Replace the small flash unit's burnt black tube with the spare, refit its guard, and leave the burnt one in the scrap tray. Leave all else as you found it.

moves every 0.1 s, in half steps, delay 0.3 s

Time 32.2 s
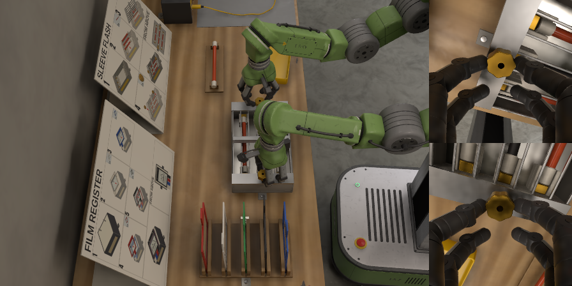C557 R518816496500600500405500469025t519480647i518520647m482519647r482482647e589779514 L523816431500600500466500594024t518520647i518479647m482481646r482518647e600766431

R493498491499406502500i500480492m500485494r500515494 L493498512500408500500t501482494i500521491m500516492r500483492
R493496489499394502500t500514495i500479492 L490498509500396500500t501484494
R494496487500392500500 L489498507500394500500m500507497r500493497
R499496485500390500500 L488498504499394502500t500485494
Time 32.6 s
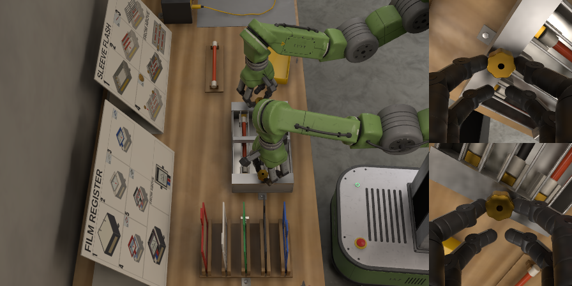C557 R517816495501600500424500435022t519481646i518519646m482507642r482493642e587777514 L522816433500600500433500574022t518519647i518480647m482490643r482508643e598768431

R502496484499390502500 L487498501499394502500
R506498485499392502500 L488496498500392500500
R509498486500392500500 L489496496500394500500
R511498487500392500500 L490498492500394500500
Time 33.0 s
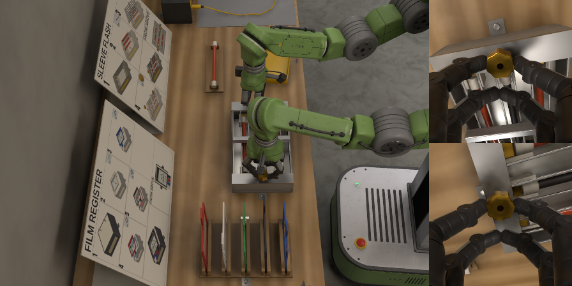C557 R515816492500600500497500400022t519482646i518519647m482506642r482494642e587774512 L519816434500600500400500503022t518518647i518480646m482493642r482505642e594772432

R515496489500390500500 L491496490500392500500
R518496492500390500500 L494496487500394500500
R519496496500392500500e504494500 L497498486499394502500e489502496
R520496499500392500500e502502501 L499498485497394501500e493496495
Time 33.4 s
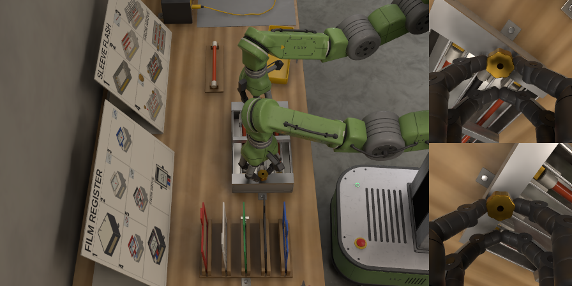C557 R516816488500600500571500430022t519481646i518519647m482506642r482494642e589771511 L516816433500600500430500429022t518518647i518480646m482493642r482505642e590775431

R520498503499390502500e502504501 L504496484500394500500e496498494
R519498507499390502500e506504502 L506496485500394500500e498500493
R518496509500392500500e504504501 L509498486500394500500e502500494
R515496512500392500500 L512496490500394500500
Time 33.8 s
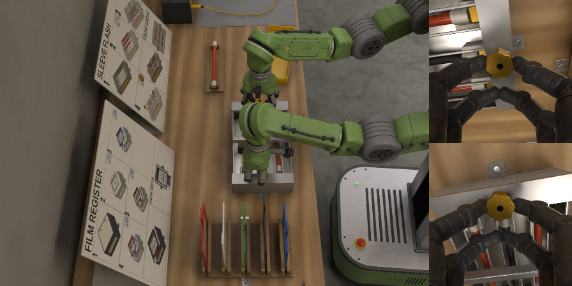C557 R520816487500600500600500506022t519481646i518519647m482506642r482494642e592772511 L515816429500600500503500400022t518518647i518480646m482493642r482505642e589776430

R513498516499390502500 L514496490500394500500
R511498517500390500500 L515498493500394500500
R506498517500392500500 L517498496500394500500
R504498519500392500500 L517498500500394500500
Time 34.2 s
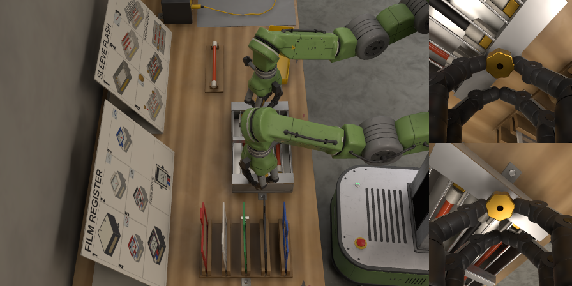C557 R523816489500600500563500578022t519481646i518519647m482506642r482494642e595772513 L516816426500600500575500433022t518518647i518480646m482493642r482505642e590778429

R502498518500398500500 L516496502500402500500
R500490511500438500500 L512490502500440500500
R502482505500478500500 L506482502500478500500
R502478501 L502478501
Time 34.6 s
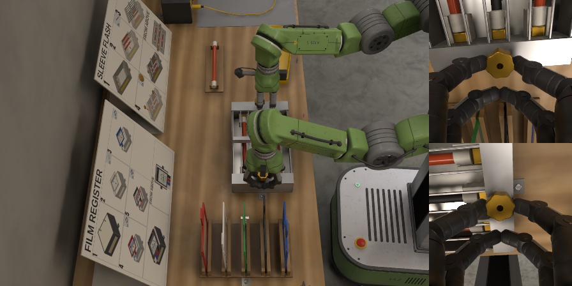C557 R524816492500600500486500599022t519481646i518519647m482506642r482494642e597768515 L520816425500600500600500508022t518518647i518480646m482493642r482505642e592781428

R502480501 L502480501
R502488501 L502486501
R504494501
hold
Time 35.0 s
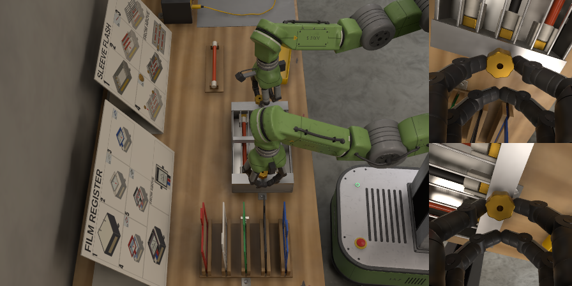C557 R524812493500600500467500595022t519481646i518519647m482506642r482494642e596766515 L520812425500600500597500526022t518518647i518480646m482493642r482505642e592777428

hold
R507500498499532502500
R510500497499566502500
R510498495500586500500 L504498501
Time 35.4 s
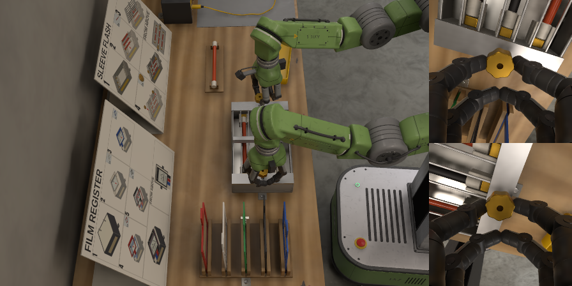C557 R524811493500600500468500595022t519481646i518519647m482506642r482494642e596765515 L520812425500600500597500526022t518518647i518480646m482493642r482505642e592777428

R508496495500598500500 Lt500486495i501521491r500494497
R506498496500602500500
R505500498500604500500
R503500499500604500500
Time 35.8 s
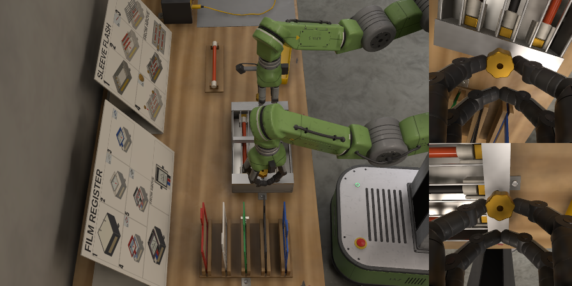C557 R525811492500600500519500598022t519481646i518519647m482506642r482494642e597769514 L520812425500600500597500526022t518518647i518480646m482493642r482505642e592777428

R500498500500602500500e492502499
R499498504500602500500
R497498507500604500500e495498502 Li501520491
R496498511500604500500e494494504 Li501520491e498502499
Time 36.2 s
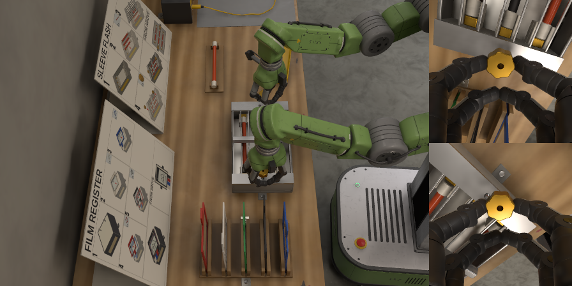C557 R526812491500600500583500556022t519481646i518519647m482506642r482494642e596772514 L520812425500600500597500526022t518518647i518481646m482493642r482505642e592777428

R497498514500604500500e492500503 Li501520492
R498500516500604500500e493504506 Li501520492
R499498519500604500500e499496508 Li501520492e496502500
R500498522500604500500e499498508 Li501520492
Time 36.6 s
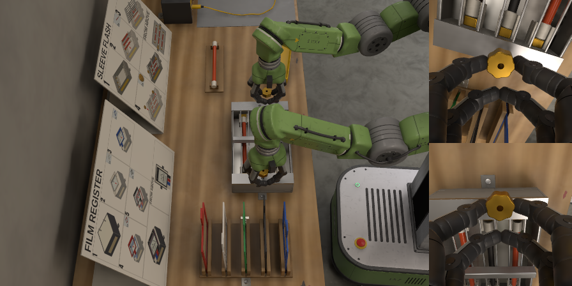C557 R524812493500600500598500480022t519481646i518519647m482506642r482494642e595772514 L520812425500600500597500526021t518518647i518481646m482493642r482505642e592777428

R503500525500604500500 Li502520492
R505500526500604500500 Li502520492
R508498524500604500500 Li502520492
R512498526500604500500 Li502520492
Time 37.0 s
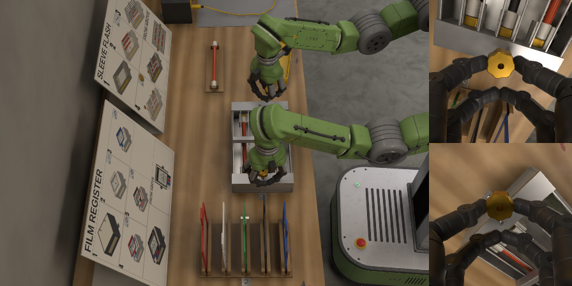C557 R524812497500600500554500416022t519481646i518519647m482506642r482494642e595773516 L520812425500600500597500526021t518518647i518481646m482493642r482505642e592777428

R515498527500604500500 L504498500500502500500i502520492
R518500526500604500500 L516498491500506500500i502520492
R521500523500604500500 L531498480500512500500i502520492
R525498520500604500500 L551498466500522500500i502520492
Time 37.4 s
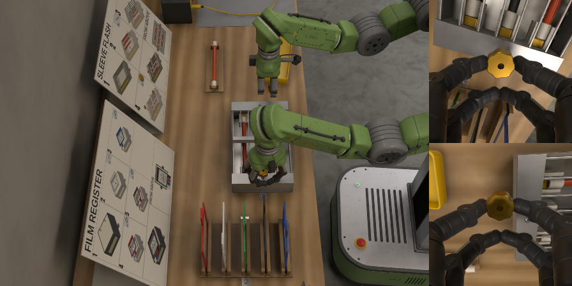C557 R525812503499600500478500403022t519481646i518519647m482506642r482494642e597777519 L520812425500600500597500525021t518518647i518481646m482493642r482505642e593777428

R527500519498602499500 L566502456498528499500i502520492
R528508517498598499500 L564518456498528499500i502520492
R525522514500590500500 L555538463500524500500i502520492
R514552508500558500500 L532560478500514500500i502520492
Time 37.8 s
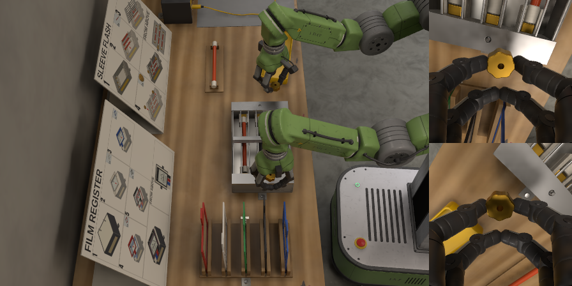C557 R530812507499600500415500448022t519481646i518519647m482506642r482494642e602778521 L528812420500600500599500513021t518518647i518481646m482493642r482505642e602777426

R505574504500524500500 L509570493i502520492
R499566502 L500558500499500497500i502520492
R500546500 L499538502i502520492
R504528500500500500500 L504524501i502520492
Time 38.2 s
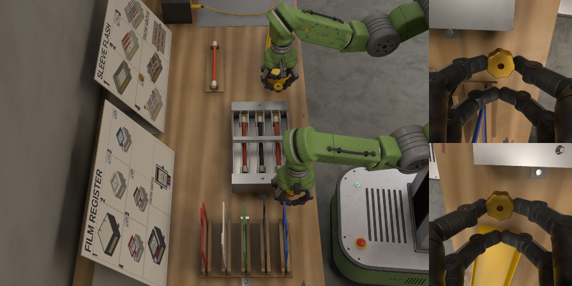C557 R534821510499600500400499499022t519481646i518519647m482506642r482494642e605787522 L538822413499600500600501499021t518518647i518481646m482493642r482505642e610786426

R506518500t500511496i500484494m500495498r500505498 L506516500t500489496i502515495m500505498r500495498
R504508501499500502500t500504499i500495499m500498500r500502500 Lt500496499i501505499m500502500r500498500
R501500503t500499500i500501500m500501500r500499500 Lt500501500i500499500m500499500r500501500
Rt500499500i500501500m500501500r500499500 Lt500501500m500499500r500501500
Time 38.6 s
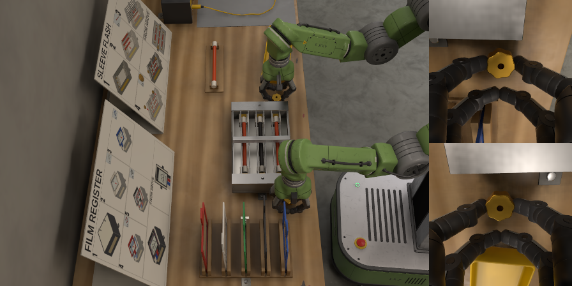C557 R534830510500600500400500501022t519481646i518519647m482506642r482494642e607791522 L537830413501600500600499499022t518518647i518481646m482493642r482505642e610790426

Rt500498500i500501500m500502500r500498500 Lt500502500i500499500m500498500r500502500
Rt500498500i500502500m500502500r500498500 Lt500502500i500498500m500498500r500502500
Rt500495500i500505500m500508501r500492501 Lt500505500i500495500m500492501r500508501
Rt500495500m500512503r500488503 Lt500505499i500494500m500488502r500513502
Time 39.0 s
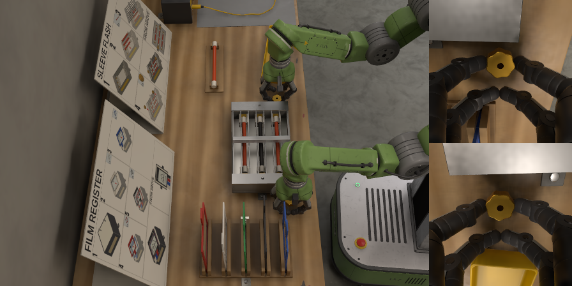C557 R534831510499600500400499501026t519479646i518521647m482508643r482493642e607791522 L538831413500600500600500499026t518520647i518479646m482492643r482507643e610790426

Rt500497500i500503499m500513503r500487503 Lt500503499i500497500m500488503r500514503
Rt500501500m500510503r500490503 Li500501500m500491503r500510503
R502496501t500501500 L502496501t500499500i500501500r500506502
R502482501500498500500m500503501r500496501 L502478501i500501500m500497501r500503501
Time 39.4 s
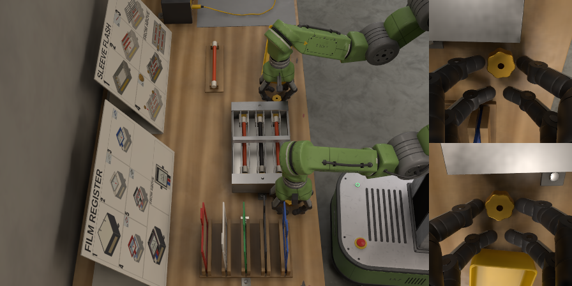C557 R534831510499600500400499501035t519474647i518525647m482516644r482484644e607791522 L537831413500600500600500499035t518525647i518474646m482483644r482516644e610790426

R502466501500492500500t500502500i500498500m500498500r500502500 L501460503t500498500i500502500m500502500r500498500
R500456504500466500500t500505500i500496500m500495500r500504500e494490500 L502444507t500495500i500505500m500505500r500496500e496460500
R499452508500438500500 L501434515499502502500t500495500
R496462511500418500500t500504500i500496500m500497500r500503500 L493426536500512504500t500495500i500505500r500497500
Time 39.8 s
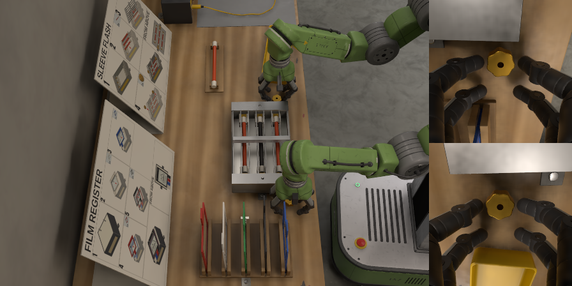C557 R534828510499600500400499499035t519475647i518525646m482524647r482476646e606790522 L537828413500600500600500499034t518525647i518475646m482476646r482523646e610788426

R498476512501408498500t500502499m500497499r500503499 L483428556500526506500t500497499i500504499m500504499r500496499
R498482512501402498500t500508497i500489496m500489496r500512496 L472452573496556516500t500492497i500512496m500513496r500487496
R495484513502400501500t500501500i500499500m500499500r500501500 L464478585493584525500t500498499i500503499m500503499r500498499
R496484511500402500500t500505499i500493498m500493498r500507498 L461490592487596529500t500494499i500508498m500508498r500493498
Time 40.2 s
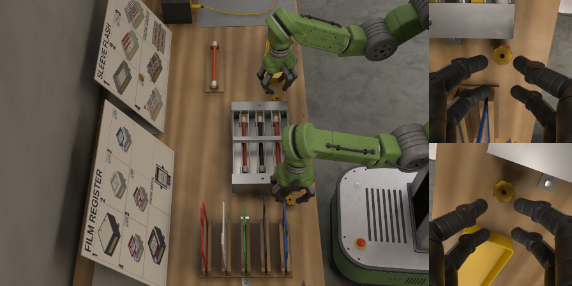C557 R533820511499600500413499451025t519480646i518521646m482519646r482480646e604784523 L536813418497600500600503492023t518519647i518480646m482481646r482519646e608778428

R498482512500402500500t500496502i500504502m500506502r500494502 L462492595482600532500t500504502i500495502m500493502r500506502
R498482512500402500500 L464492595477598532500i500495502
R498484512500402500500 L468494595471594532500m500493502r500506502
R498484512500402500500 L474502584470582529500
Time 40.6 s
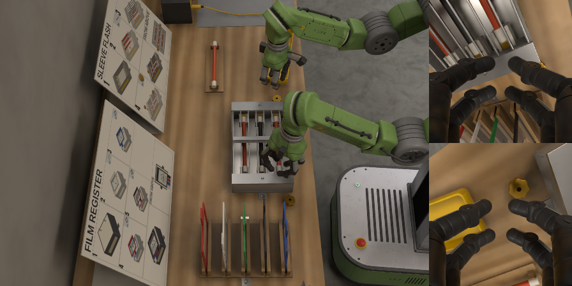C557 R532817514500600500469500405015t519485645i518515645m482513645r482487645e604779524 L527808437479598499574515435010t518514645i518488644m482489644r482512644e609783433

R496484511502402501500 L477512571474566524500
R496482511501402503500 L483524545483542517500
R496484511500400500500 L488534519492520510500t500497500i500502500m500502500r500498500
R496484511500400500500 L492536505499508504500t500495500i500504500m500504500r500496500
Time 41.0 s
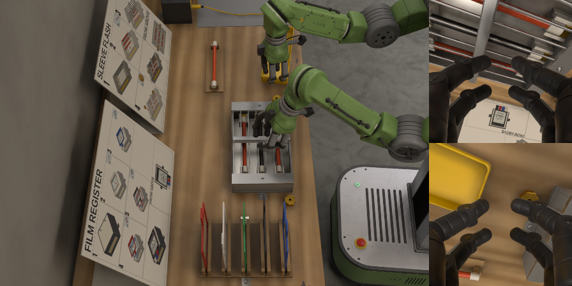C557 R531813517500600500543500410022t519481647i518519646m482519646r482481646e604773524 L519808457458591499514506401020t518518647i518482646m482482646r482518646e612787437

R496482509500406500500 L496532500t500495500i500504500
R499486508500422500500 L499518497t500499500i500504500m500504500r500496500
R500490506500442500500 Lt500501499i500504500m500504500r500496500
R502494505500468500500 Li500504500m500504500r500496500
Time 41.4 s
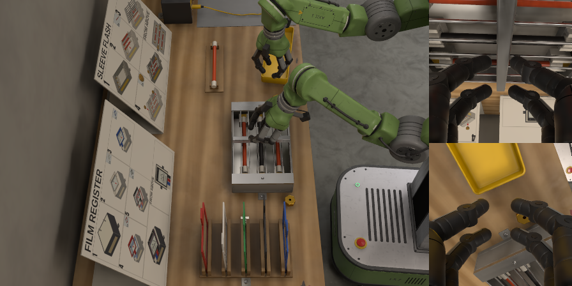C557 R529810519500600500593500464022t519481647i518519646m482519646r482481646e603767525 L516815461453588501499500400015t518516647i518484646m482484646r482516646e613790437

Lt500497499i500504499m500503499r500497499
Lt500489497i500513494m500512495r500489495
Lt500483494i500522489m500520490r500481490
L503492499t500482492i500525487m500520489r500480489
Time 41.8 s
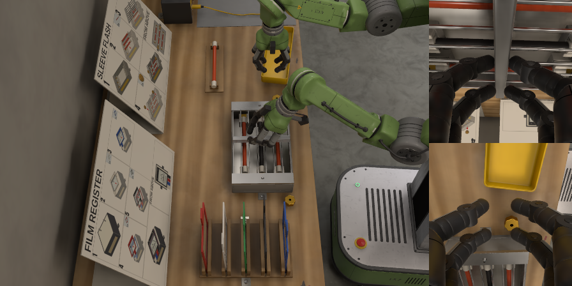C557 R529808520501600500600499499022t519481647i518519646m482519646r482481646e603764526 L516817461453588501499501400013t518516646i518487647m482489646r482511646e614790437

L502482501t500482492i500525487m500518490r500482491
R502498501 L502474501i500526487r500482491
L502472501i500525487
L502472501
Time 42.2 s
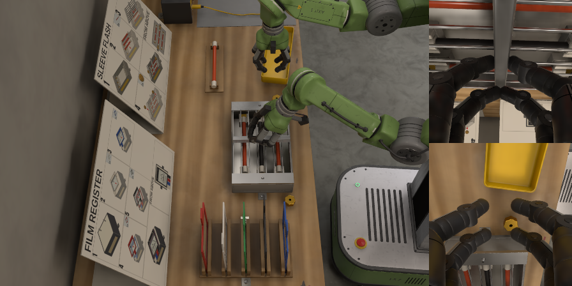C557 R529808520501600500600499499022t519481647i518519646m482519646r482481646e603764526 L516816461453588501499501400008t519512646i518488646m482495643r482506643e613789437

L502472501
L502480501
hold
hold
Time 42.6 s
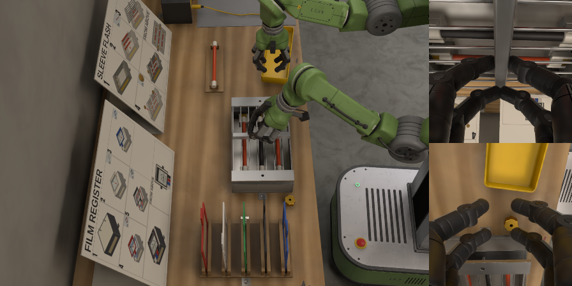C557 R529808520501600500600499499022t519481647i518519646m482519646r482481646e603764526 L516811461453588501499501400008t519512646i518488646m482495643r482505643e612788438

L503496499
hold
L503488497
L502474490
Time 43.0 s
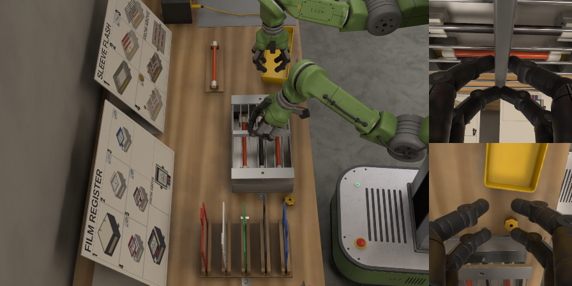C557 R529808520501600500600499499022t519481647i518519646m482519646r482481646e603764526 L516809461453588501499501400008t519513646i518488646m482495643r482505643e611788438

R502498490 L501456479
R498500471 L501438470
R496500449 L500420461
R492500426501498503500 L499408457
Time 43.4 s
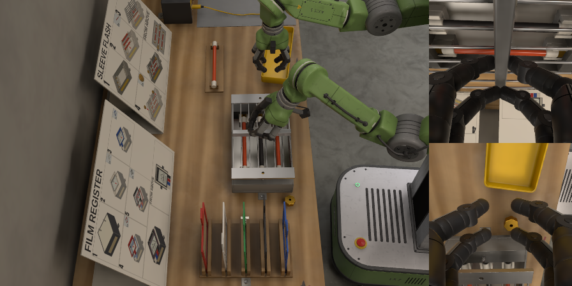C557 R529808520501600500600499499022t519481647i518519646m482519646r482481646e603764525 L516806460453588501499501400008t519512646i518488646m482495643r482505643e610786437

R488502412 L500406449
R487502403 L500410438
R488502401 L497424424
R488502401 L495444411
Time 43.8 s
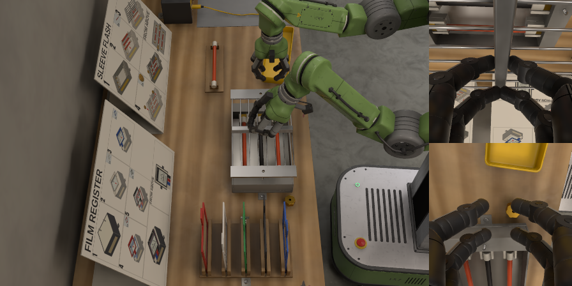C557 R527809507500600501600500500022t519481647i518519646m482519646r482481646e600765520 L515788451452588501499501400008t519512646i518488646m482495643r482505643e605778436

R488502401 L495464402
R486502401 L495482395
R488502401 L495492393
R489506406 L495494393
